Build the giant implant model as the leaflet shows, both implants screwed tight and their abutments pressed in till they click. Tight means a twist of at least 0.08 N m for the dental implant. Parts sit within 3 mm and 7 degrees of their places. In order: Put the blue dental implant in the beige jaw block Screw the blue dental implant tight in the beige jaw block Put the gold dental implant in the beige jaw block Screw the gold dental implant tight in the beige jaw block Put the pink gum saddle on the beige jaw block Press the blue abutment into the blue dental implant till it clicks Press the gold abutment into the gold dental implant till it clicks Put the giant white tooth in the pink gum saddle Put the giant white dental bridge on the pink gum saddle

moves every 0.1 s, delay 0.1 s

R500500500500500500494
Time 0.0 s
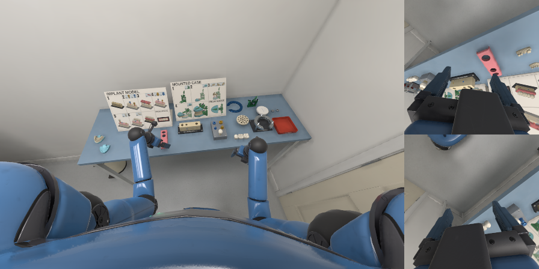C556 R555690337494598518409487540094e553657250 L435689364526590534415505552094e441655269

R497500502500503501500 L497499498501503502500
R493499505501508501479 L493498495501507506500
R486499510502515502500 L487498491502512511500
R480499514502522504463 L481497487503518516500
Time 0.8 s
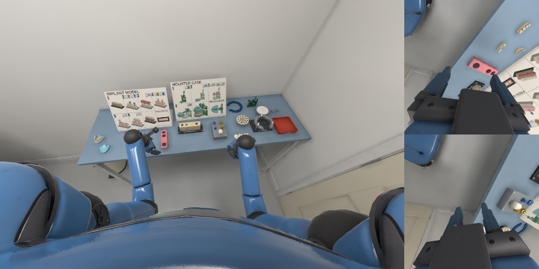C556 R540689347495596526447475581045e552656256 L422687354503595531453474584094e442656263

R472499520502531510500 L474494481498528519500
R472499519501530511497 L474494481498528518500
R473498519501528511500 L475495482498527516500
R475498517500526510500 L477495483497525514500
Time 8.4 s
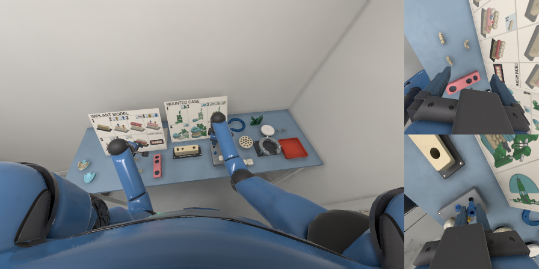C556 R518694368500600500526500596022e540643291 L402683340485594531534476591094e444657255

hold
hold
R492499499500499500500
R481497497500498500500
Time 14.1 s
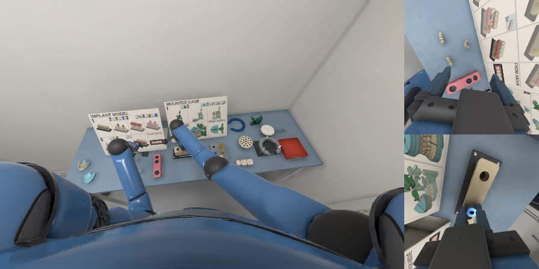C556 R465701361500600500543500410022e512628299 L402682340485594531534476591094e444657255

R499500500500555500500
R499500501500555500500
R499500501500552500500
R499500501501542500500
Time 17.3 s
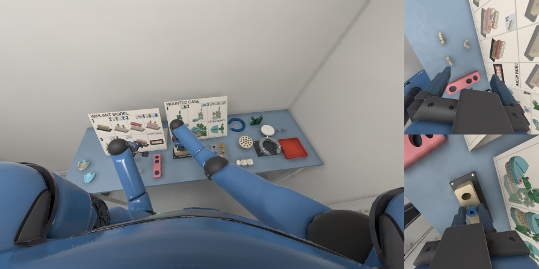C556 R465701361500600500498500600031e513627299 L402683340485594531534476591094e444657255

R500499500500446499500
R500500500500445499500
R500500500500445500500
R500499500500445501500
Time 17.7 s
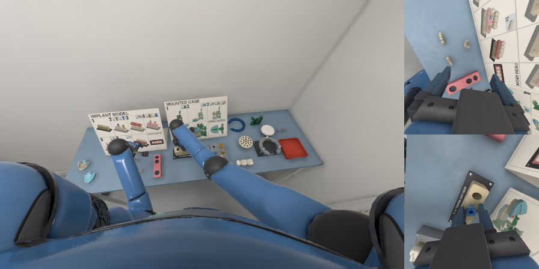C556 R465701361500600500418500557031e512627299 L402683340485594531534476591094e444657255

R500499500500447500500
R500500499500455500500
R500500500500466500500
R500500500500481500500
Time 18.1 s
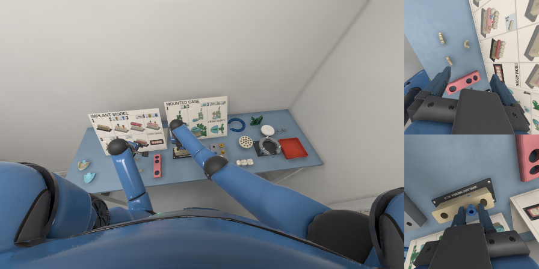C556 R465701361500600500400500498031e512627299 L402683340485594531534476591094e444657255

hold
R500499500500499500500
R500499500500500500469
hold
hold
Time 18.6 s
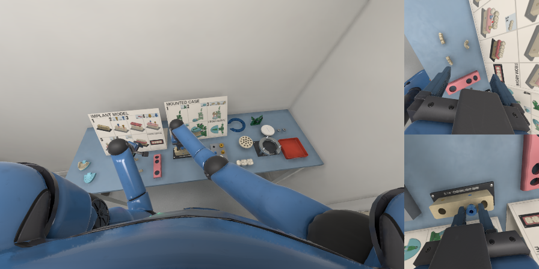C556 R465701361500600500401500487031e512627299 L402683340485594531534476591094e444657255

hold
hold
hold
hold
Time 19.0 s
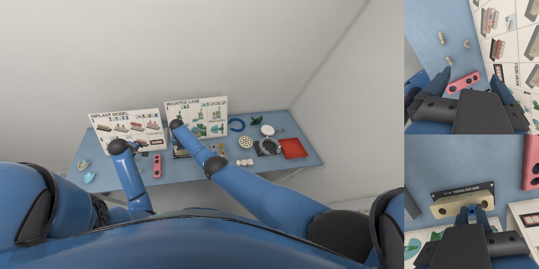C556 R465701361501600500401500487022e512627299 L402683340485594531534476591094e444657255

hold
R500500500500514500500
R500500500500529500500
R499500500500541500500
R499500500500550500500
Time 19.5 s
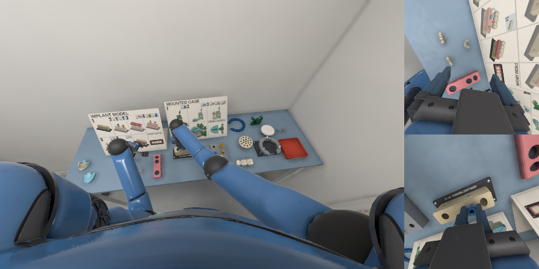C556 R465701362501600500403501526022e512627299 L402683340485594531534476591094e444657255

R499500500501554500500
R499500500501554500500
R499500500500554500500
R499500500500555501500
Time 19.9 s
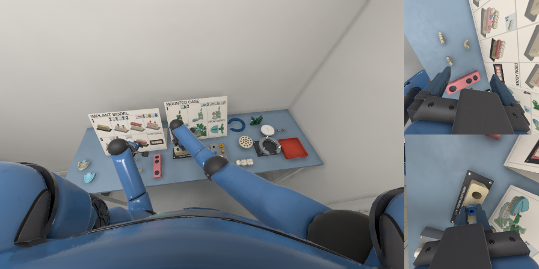C556 R465701361500600500453501588022e512627299 L402683340485594531534476591094e444657255

R498500500500555500500
R498500500500555500500
R498500501501555500500
R498500501500554500500
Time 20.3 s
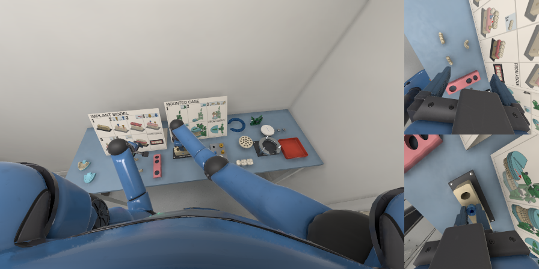C556 R465701361500600500525500597022e512627299 L402682340485594531534476591094e443657255

R498500501501555501500
R498500501501555501500
R498500502500555500500
R499500502500555500500
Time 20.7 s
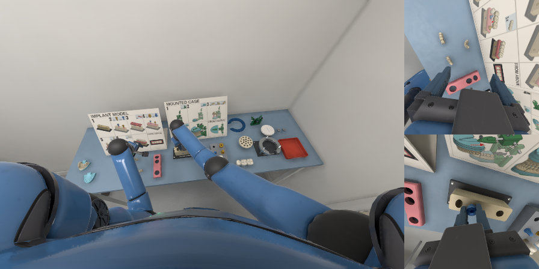C556 R465702361500600499593500537022e512627299 L402682340485594531534476591094e444657255

R499500502501554500500
R499500502501555500500
R499500502501555500500
R499500502501555500500
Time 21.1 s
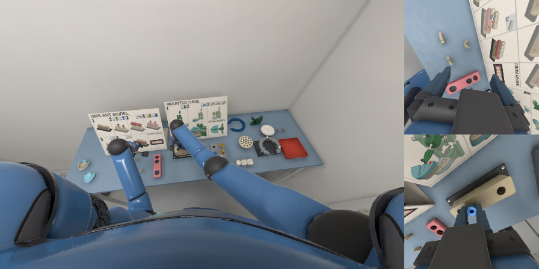C556 R465702361500600499590500456022e512627299 L402683340485594531534476591094e444657255

R500500502501555500500
R500500502501555500500
R500500501501554500500
R500500501500554500500
